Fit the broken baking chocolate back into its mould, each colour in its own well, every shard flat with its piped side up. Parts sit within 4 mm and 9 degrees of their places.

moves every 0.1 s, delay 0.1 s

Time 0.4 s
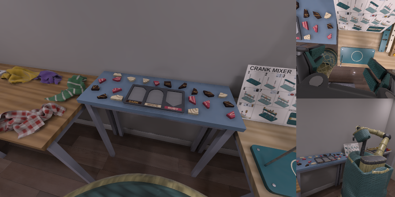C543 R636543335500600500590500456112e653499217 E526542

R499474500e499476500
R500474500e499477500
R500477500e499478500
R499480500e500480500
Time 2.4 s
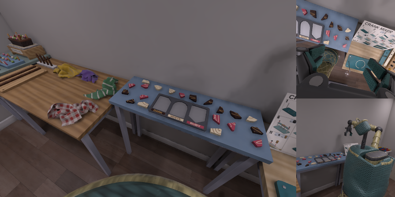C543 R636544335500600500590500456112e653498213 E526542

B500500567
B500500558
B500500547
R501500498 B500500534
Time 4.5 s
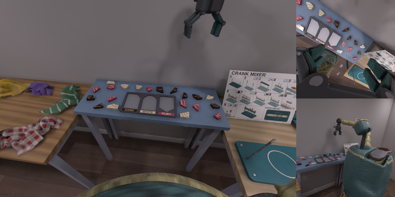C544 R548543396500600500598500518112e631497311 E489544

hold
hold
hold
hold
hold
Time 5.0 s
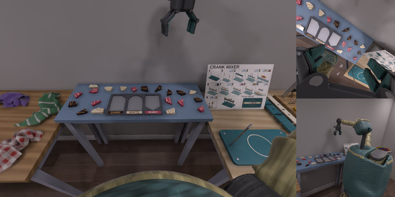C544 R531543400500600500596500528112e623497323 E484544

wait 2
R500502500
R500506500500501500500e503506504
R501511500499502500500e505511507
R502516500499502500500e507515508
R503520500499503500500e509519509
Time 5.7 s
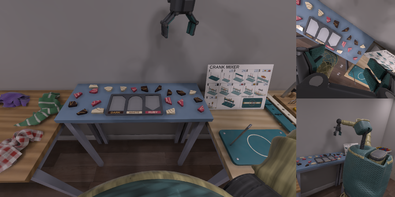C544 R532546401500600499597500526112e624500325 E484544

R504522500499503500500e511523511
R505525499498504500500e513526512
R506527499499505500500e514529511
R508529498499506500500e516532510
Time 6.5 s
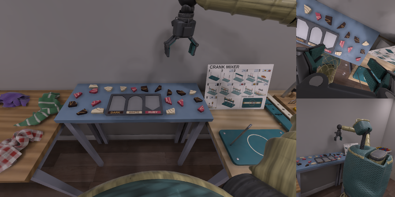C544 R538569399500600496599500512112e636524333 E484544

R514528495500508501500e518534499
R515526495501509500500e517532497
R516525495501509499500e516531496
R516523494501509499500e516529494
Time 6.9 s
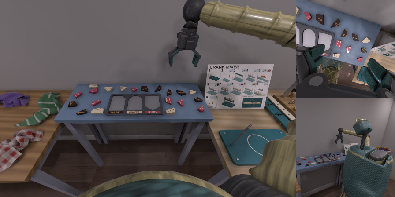C544 R544581398499600497600501498112e644539333 E484544

R515520495501509500500e514525493
R514517495501508500500e513522492
R513514495501507500500e510519493
R510512495501505499500e509517494
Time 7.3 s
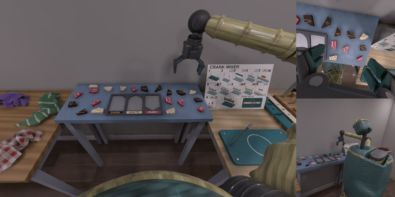C544 R551591396499600499599501485112e650550330 E484544

R508509497501504499500e507512495
R506506498500504500500e505509496
R504503498
hold
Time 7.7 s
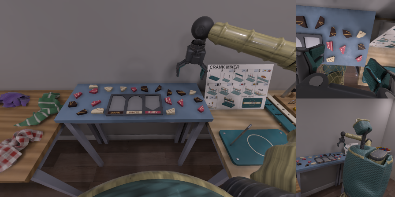C544 R555595394500600500598500478112e653556327 E484544

R499500499
hold
hold
hold
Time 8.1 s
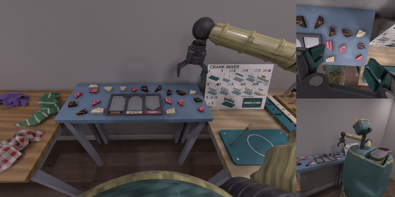C544 R556595394500600499597500478112e654557327 E484544

hold
hold
R499499500
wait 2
R492495499501501500500
R483491499501502499500
R465489499500503499500
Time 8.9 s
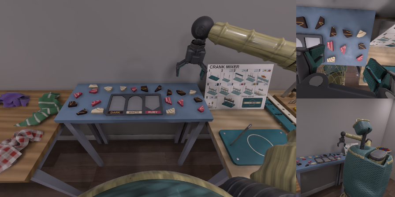C544 R553594394500600500597500476112e653556328 E484544

R448490499500505500500
R438491498500506500500e462478535
R434491498500506500500e457480537
R434492498500506500500e454479535
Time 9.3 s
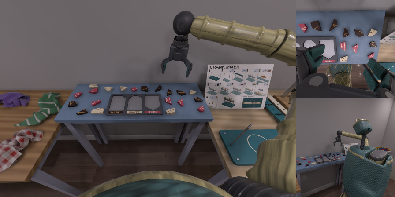C544 R531590393501600500595499469112e641547339 E484544

R434493499500506501500e452479532
R434494498500506501500e449480530
R434494498501507501500e447482528
R436495498501506500500e447484525
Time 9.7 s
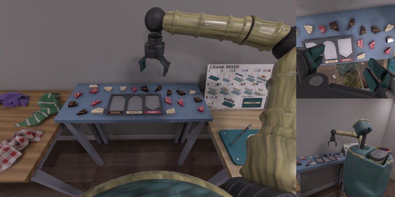C544 R503587393501600500592499460112e619538354 E484544

R442497499500505501500e450487521
R459498499500504501500e465491513
R479499500e482496506
R493499500501501501500e494499502
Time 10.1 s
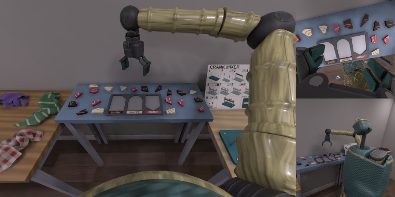C544 R482586392501600500589499454112e599532363 E484544

R498499500
hold
hold
R494500500
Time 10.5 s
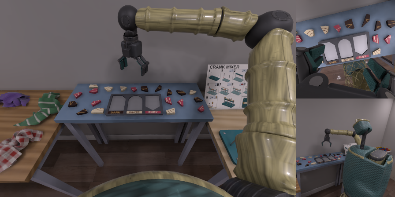C544 R480586392501600501588500453112e597531364 E484544

R486500500500499500500
R469502499500497500500e472499510
R453503499500495500500e458499514
R444506499500494500500e448498514
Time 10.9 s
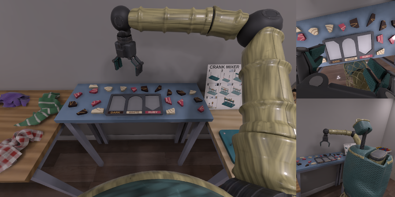C544 R471586392500600501590500456112e590531366 E484544

R440507498500494500500e444499513
R440509498500494500500e443502511
R441509499500494501500e444504509
R440511498500495501500e443507507
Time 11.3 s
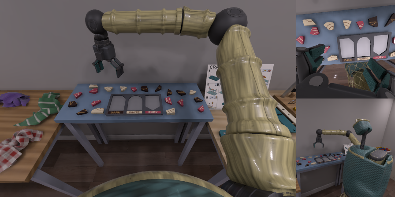C544 R445589392501600500594499465112e566530371 E484544

R440510498501495501500e443506504
R440509498501494501500e442506501
R442508499501494501500e443507498
R451506499500495501500e452506496
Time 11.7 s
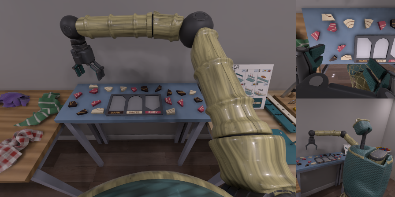C544 R420594391501600500596499473112e541534373 E484544

R462504499500496501500e462506496
R479502500e479504498
R493501500
hold
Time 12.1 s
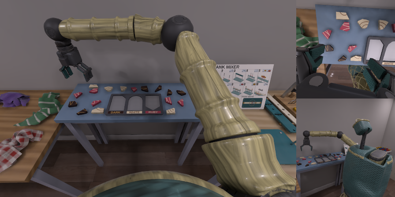C544 R406596391501600500597499477112e525536372 E484544

hold
hold
R499502504500497500460
R498505511500493500460
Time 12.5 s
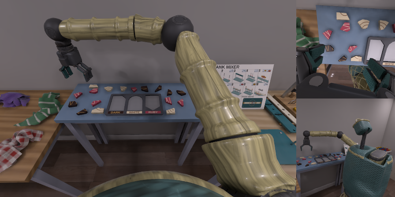C544 R406596391500600500597500478111e525536372 E484544

R496514523500485500462e492515503
R494525533501478500500e488524505
R493538540501473500500e484532506
R492545543500471500500e482535504
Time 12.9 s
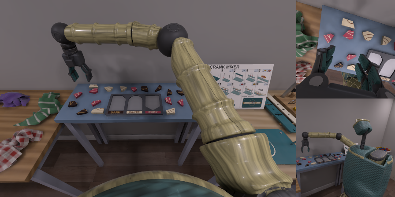C544 R404603402500600500600500503069e521542373 E484544

R493549544500471500500e479537503
R493548542501472500500e478537501
R494541536502476500500
R494531528502481501500
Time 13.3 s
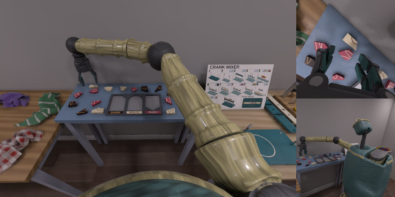C544 R401624421501600499590500544069e512558374 E484544

R496517516501489501500
R499509506501496500500
R500502501501499500500
hold
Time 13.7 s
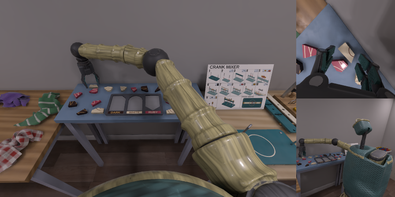C544 R400631427500600500583500556069e507564373 E484544

hold
R500500500
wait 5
R500504500
R500509499
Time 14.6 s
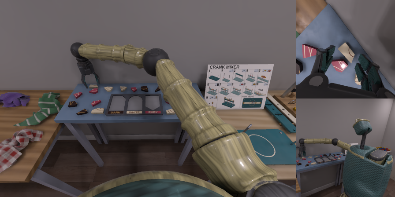C544 R400631427500600500583500556069e507564373 E484544

R500511499
R500509500e500508501
R500507500
R500505500
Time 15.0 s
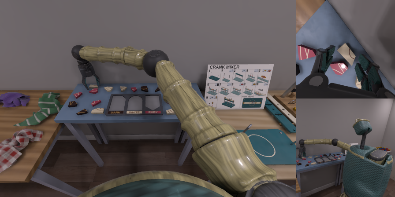C544 R400635427500600500583500556069e507567373 E484544

R500503500
hold
R500500499500500500495
hold
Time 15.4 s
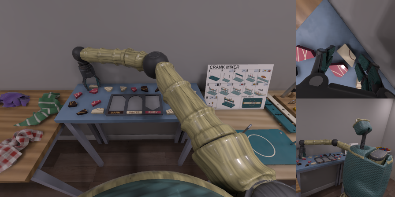C544 R400637427500600500583500556069e507568373 E484544

hold
R500500500
R500500500500500500488
hold
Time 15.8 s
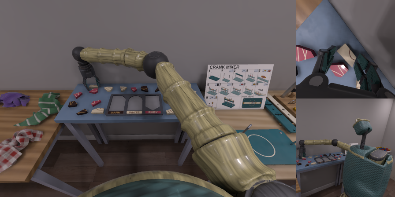C544 R400637427500600500583500556064e507568373 E484544

hold
hold
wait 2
R500487500
R501474499
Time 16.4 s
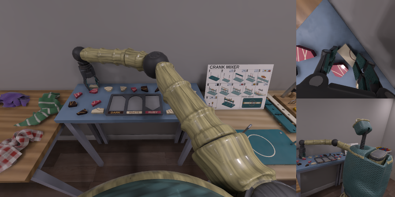C544 R400637427500600500583500556055e507568373 E484544

R505473495e509485501
R512481491e517489505
R526490482e537490510
R540496471e556490513
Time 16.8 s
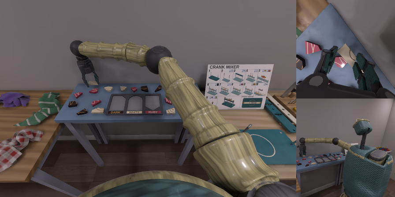C544 R402627425500600501583500556055e511562374 E484544

R549498464e565488511
R552499462e563490508
R552500462498501499500e561491504
R552500462e558492501
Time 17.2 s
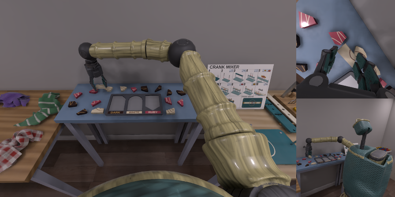C544 R422626411500600501583499556055e537556379 E484544

R552500462e555495499
R552500461e556496496
R552500462e555494493
R552501462e553495491
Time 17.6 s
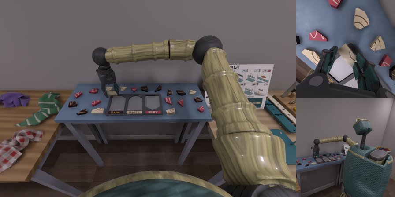C544 R444626394500600501583500555055e563553378 E484544

R552501462e553497489
R550503463e550501488
R543507468e542504489
R533511475e532505491
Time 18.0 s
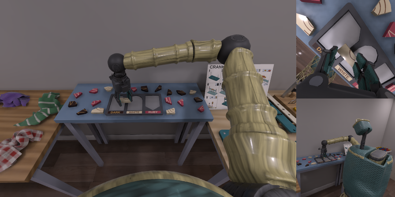C544 R467626378500600501583500555055e586552374 E484544

R518511486
R507508495
hold
hold
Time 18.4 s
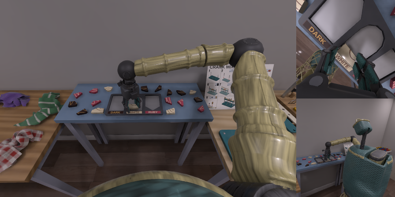C544 R476631371500600500583500555055e594554371 E484544

hold
R499500500
R499502500
R500504500
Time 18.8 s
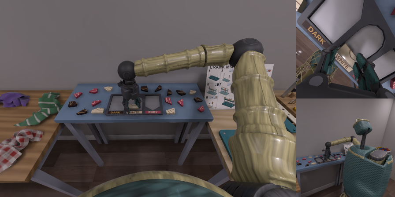C544 R476631371500600500583500555055e594554371 E484544

R500505500
R500504499
R498504498
R498503498
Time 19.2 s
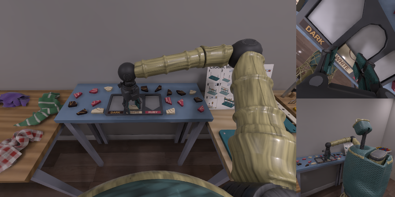C544 R476633371500600500583500555055e594555371 E484544

hold
hold
R500500500500500500510
R500500500500500500506
hold
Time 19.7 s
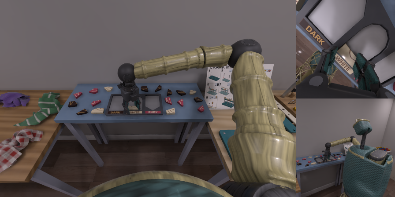C544 R476634371500600500583500555056e594555372 E484544

hold
hold
hold
R499491500
R500483500500501500489e502494498
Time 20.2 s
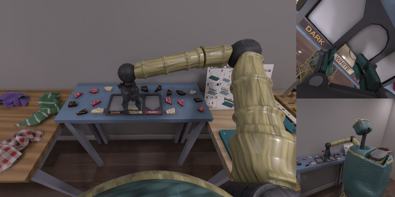C544 R476633371500600500583500555061e594555372 E484544

R505483501500503500500e508494496
R514488505500507500500e514498494
R530493513500516500500e529501488
R545498520500524500500e543502481
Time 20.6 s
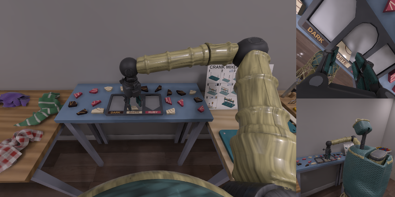C544 R480627372500600500588500548050e597553370 E484544

R554500523500529500500e549504476
R556499524500531500500e550505473
R557500524500531500500e548507471
R557499524500531500500e545507470
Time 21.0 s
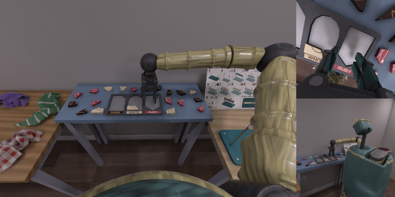C544 R503627383500600500600500506050e618554360 E484544

R558499524500531499500e542509470
R557500525500531499500e538507470
R556500525500532499500e534508471
R557499525500532499500e532510471
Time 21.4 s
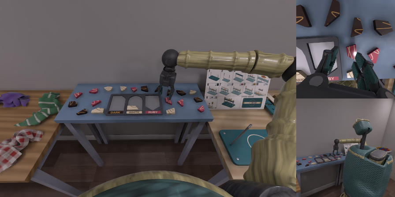C544 R529627393499600500592501460050e636558346 E484544

R558500525501531499500e530511471
R556500524501530500500
R556500524500531500500
R555501524500531499500
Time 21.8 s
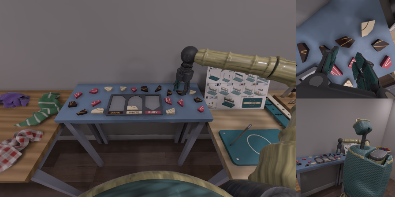C544 R551627403499600500567501426050e649563334 E484544

R547506521500526499500
R536509517501520499500e509510489
R520507510501511499500e505507494
R506505503
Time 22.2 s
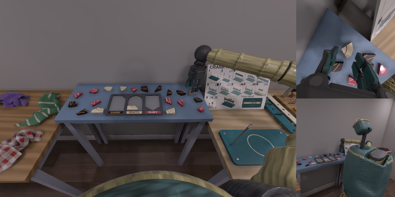C544 R573630412499600500532500405050e656566326 E484544

R499501500500501499500
R498500499
hold
hold
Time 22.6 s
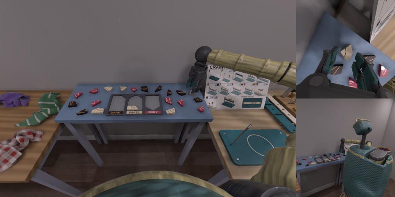C544 R574631413500600500530500405050e656566326 E484544

R499504500
R498508499500499500500
R498510499
R499509499
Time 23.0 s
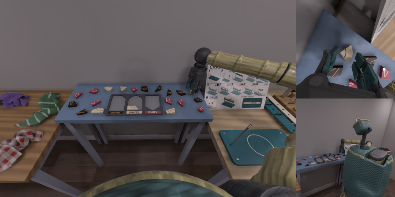C544 R573633412500600500531500405050e656566326 E484544

R499507499
R499505499
hold
hold
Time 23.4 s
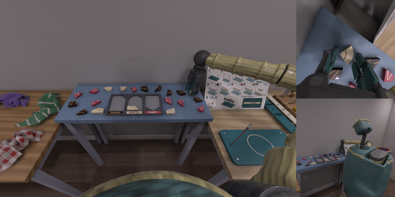C544 R573636412500600500531500405050e656567326 E484544

R500500500500500500495
hold
hold
hold
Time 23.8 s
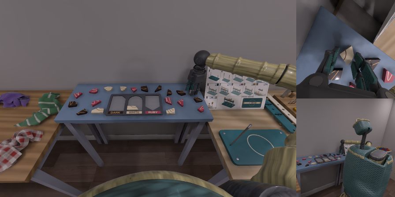C544 R573636412500600500531500405045e656567326 E484544

R499500499500500500488
hold
hold
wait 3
R500487500
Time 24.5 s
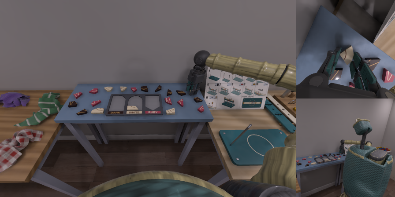C544 R573637412500600500531500405037e656567326 E484544

R499475500500499500500
R494473499501496500500
R488480497500490499500
R474489496500476499500e490496513
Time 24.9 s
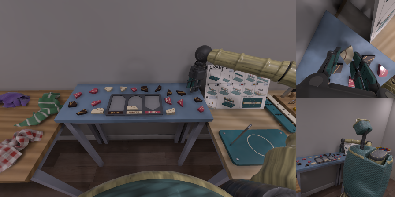C544 R573629412500600500533500406037e656565326 E484544

R460496494500464500500e485496519
R452500492500457500500e481494523
R450499491500455500500e478492525
R449499491500453500500e476492526
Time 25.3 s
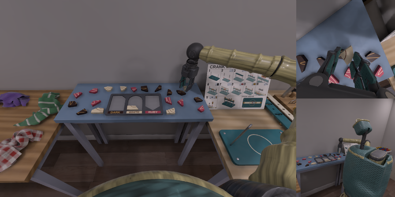C544 R558626410500600500573500432037e650562333 E484544

R450500492500454500500e473493527
R451500492500454500500e473495526
R451500491500454500500e472494525
R450499491500454500500e469495526
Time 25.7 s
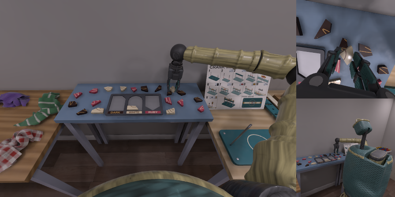C544 R536626406501600500600499496037e639559345 E484544

R449499492500453500500e467495526
R449499492500453500500e466495525
R450500491500454501500e463496524
R451500491500454500500e465497522
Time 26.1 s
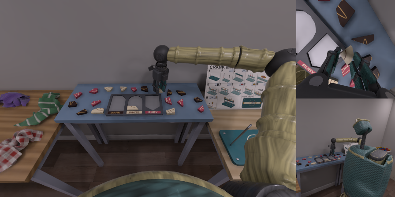C544 R514626403501600500579499562037e624557356 E484544

R450499492500453500500e460499523
R450500492500454500500e459501522
R451503492500455500500e459501520
R459507493500462500500e465503516
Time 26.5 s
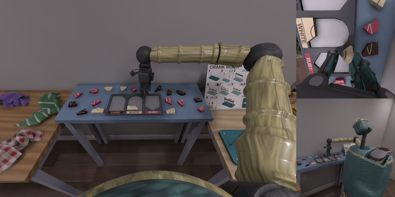C544 R492626399501600500520500598037e607556366 E484544

R469511495500471501500e473507512
R483510497500483501500
R494506499500493501500
R499502499
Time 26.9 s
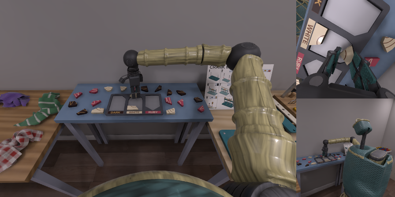C544 R479630397501600500476500597037e595558372 E484544

hold
hold
hold
R500500500
R500502500
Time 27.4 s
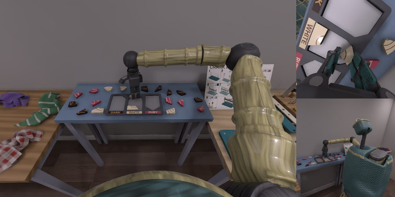C544 R478631397500600500475500597037e595558372 E484544

R500503499
R500504499
R499504500
R499505502
